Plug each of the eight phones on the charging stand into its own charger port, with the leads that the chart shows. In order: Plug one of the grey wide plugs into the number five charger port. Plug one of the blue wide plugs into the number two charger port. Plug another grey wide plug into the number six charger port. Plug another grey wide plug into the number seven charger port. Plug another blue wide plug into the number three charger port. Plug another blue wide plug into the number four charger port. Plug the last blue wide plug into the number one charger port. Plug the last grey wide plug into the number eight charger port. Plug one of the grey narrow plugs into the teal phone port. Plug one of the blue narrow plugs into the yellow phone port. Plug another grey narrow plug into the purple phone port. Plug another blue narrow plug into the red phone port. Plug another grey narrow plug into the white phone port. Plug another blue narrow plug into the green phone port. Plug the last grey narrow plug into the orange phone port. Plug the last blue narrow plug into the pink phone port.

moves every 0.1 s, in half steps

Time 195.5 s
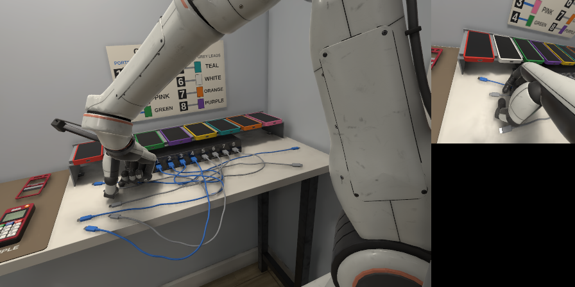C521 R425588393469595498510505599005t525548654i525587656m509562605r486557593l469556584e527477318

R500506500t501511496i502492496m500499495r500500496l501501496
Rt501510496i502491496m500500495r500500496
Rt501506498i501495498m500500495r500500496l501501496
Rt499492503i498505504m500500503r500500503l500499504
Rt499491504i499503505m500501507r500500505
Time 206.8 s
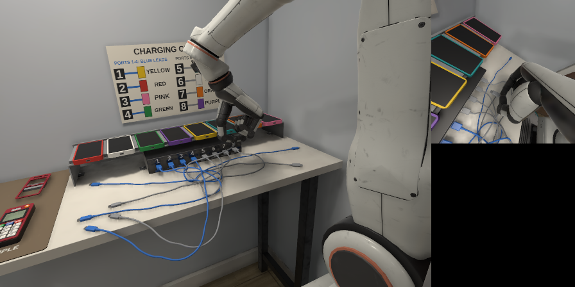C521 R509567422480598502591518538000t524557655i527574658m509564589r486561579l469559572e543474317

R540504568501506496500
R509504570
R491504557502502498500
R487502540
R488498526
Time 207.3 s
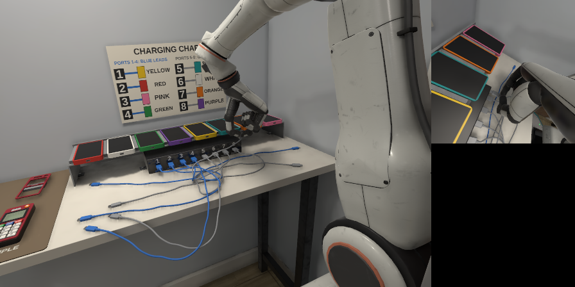C521 R513569438481598502592517534000t524557655i527574658m509564589r486561579l469559572e539476329

R491498514
hold
R500498500t503518490i504482488
Rt502514493i502486491m500500499r499501499l500501500
Rt502509495i502490494l500501499
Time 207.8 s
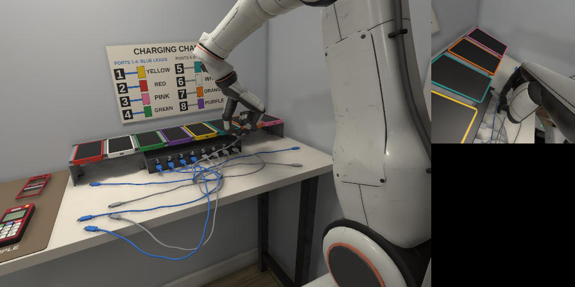C521 R512569440481598502592517535000t524557655i528574657m509564588r486561579l469559572e538477331

hold
Rt500510495l501500500
R500498498m500500501
hold
hold
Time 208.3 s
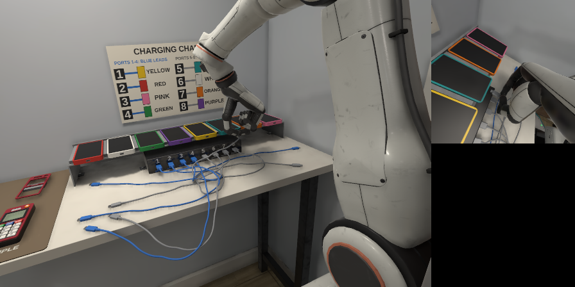C521 R512569440481598503592517535000t524556655i527573657m509564588r485562579l469560571e538477330

hold
hold
R498500500502498490500
R496500501504498482500
R494500501506498481500t502511494i502489493l500499501
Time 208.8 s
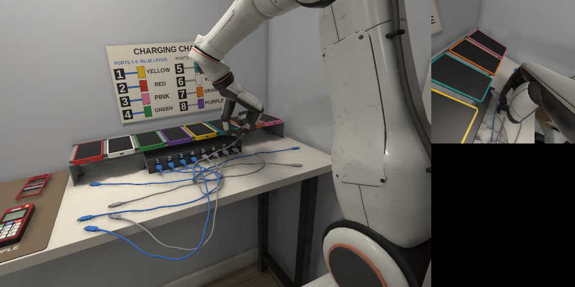C521 R512569440487599504593510536000t524556655i527574657m509564588r485562579l469560571e536477331

R496502501506496481500t502510495i502490494
Rt502512494i502489493r500500501
R502500500501500496500t502510495i502490494
Rl501500500
hold
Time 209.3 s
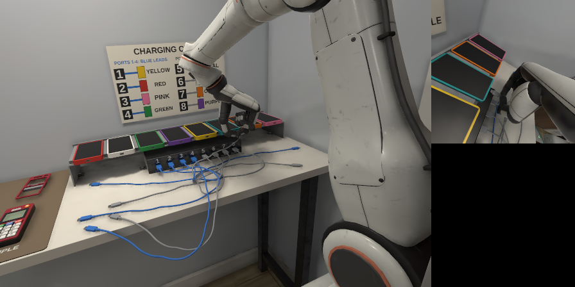C521 R511569441496600506593501537000t524556655i527573657m509564588r485561580l468559572e534478332

hold
R500498502496500499500
R499498504492500498500
R499498506
R499498504
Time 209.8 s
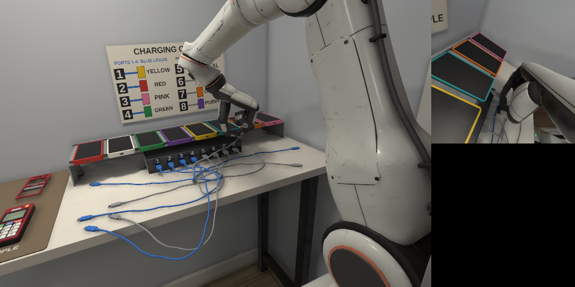C521 R511569442497600503593501537000t524556655i527573657m509564588r485561580l468559572e533479335

R499498504
R499498504
R499498504
R499498504t502511494
R499498504t503513493i503488492
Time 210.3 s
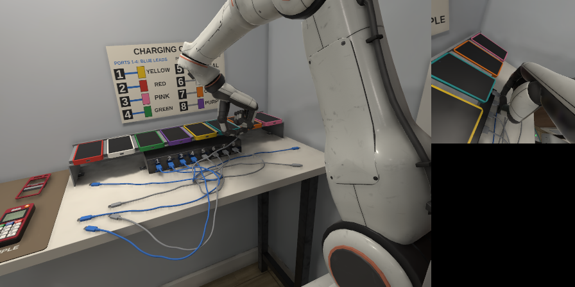C521 R511569442497600503593501537000t523556655i527574657m509564588r485561580l468559572e533480336

Rt503515492i503486491
Rt502517491i501484490
Rt502518489i500482488
Rt504520488i503481487
hold
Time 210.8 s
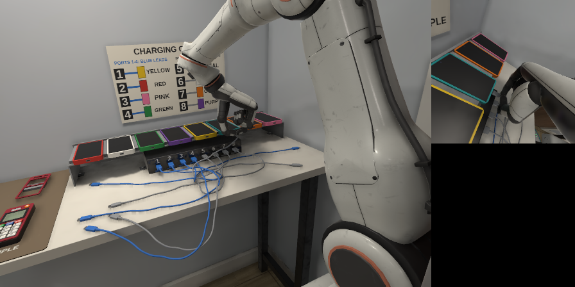C521 R510569443497600503593501537000t523557655i527573657m509564589r485561580l468559572e532480336

Rt504518490i504483489r500500499
Rt504519489i504482488
Rt504520488i504481487
R500496500t505520488
R500494500
R500494502
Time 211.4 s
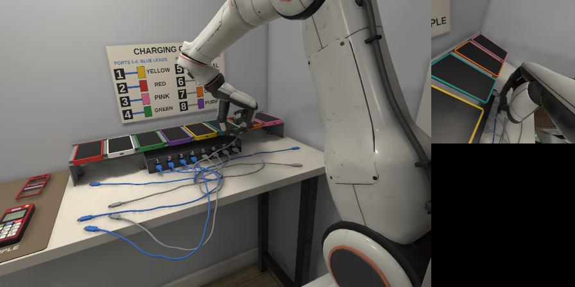C521 R510569443497600503593501537000t523557655i527573657m509564589r486561579l468559572e532480336

R497496505
hold
R496496507
R496496507
R496496509
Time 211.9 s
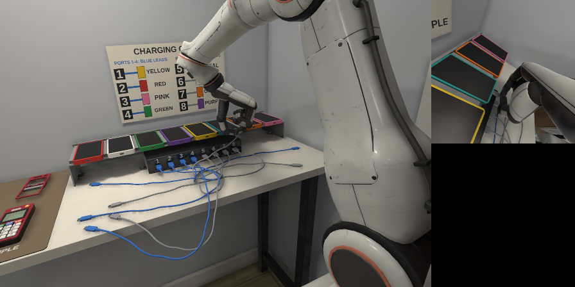C521 R510569444497600503593502537000t523557655i527573657m509564589r486561579l468559572e532480337

hold
R496496509
hold
hold
R500498502
R503498497t504515491i503486490m500499503r500499502l501499502
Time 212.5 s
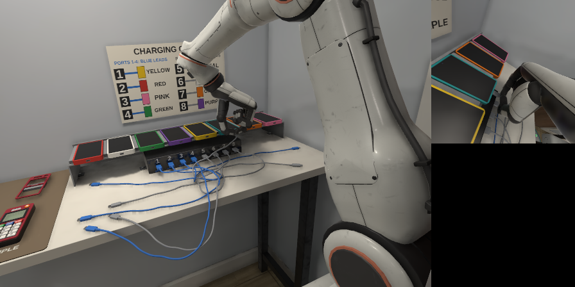C521 R510568444497600503593502537000t523557655i527573657m509564589r486561579l468559572e532480337

Rt503504496i501498496m500501506r500498506l502497504
R503496497t502494499i499509499m500496511r500497511l501497510
R503484495t502492500i499511500m499498512r500498507l501498510
R505468489t501491501i498511501
R507454471500498500500t500496501i499504501m500502505r500500503
